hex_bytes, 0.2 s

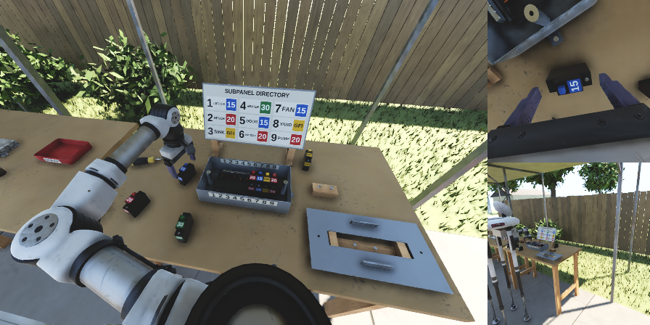R -233 508 474, 1 100 0, -44 1 -90, 96. Base. Head 10 46. Camera 584, 0 72 70, 100 0 0

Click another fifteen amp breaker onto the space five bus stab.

7FC803913800800800202800800800800800
